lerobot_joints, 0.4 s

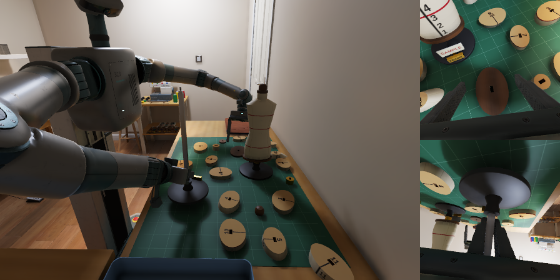R joints 96 65 -143 138 -34 -6 90, 390 -142 109, 22 82 -53, -97 26 0, 16. L joints 71 57 -88 92 -67 65 -75, 578 273 70, -10 -55 -83, -99 17 0, 112. Torso joints 698. Base. Camera 563 -780 528, -13 91 -40, 99 13 -2
{"right_j1.pos": 95.9, "right_j2.pos": 65.5, "right_j3.pos": -143.4, "right_j4.pos": 137.6, "right_j5.pos": -34.4, "right_j6.pos": -6.2, "right_j7.pos": 90.1, "right_grip.pos": 12, "left_j1.pos": 71.1, "left_j2.pos": 57.3, "left_j3.pos": -87.6, "left_j4.pos": 92.4, "left_j5.pos": -67.4, "left_j6.pos": 64.6, "left_j7.pos": -75.2, "left_grip.pos": 88, "t1.pos": 698.2, "forward.pos": 0.0, "left.pos": 0.0, "turn_left.pos": 0.0}

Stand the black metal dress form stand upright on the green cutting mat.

{"right_j1.pos": 86.7, "right_j2.pos": 66.1, "right_j3.pos": -136.7, "right_j4.pos": 134.6, "right_j5.pos": -36.9, "right_j6.pos": -5.3, "right_j7.pos": 89.3, "right_grip.pos": 0, "left_j1.pos": 71.1, "left_j2.pos": 57.3, "left_j3.pos": -87.6, "left_j4.pos": 92.4, "left_j5.pos": -67.4, "left_j6.pos": 64.6, "left_j7.pos": -75.2, "left_grip.pos": 88, "t1.pos": 698.8, "forward.pos": 0.0, "left.pos": 0.0, "turn_left.pos": 0.0}
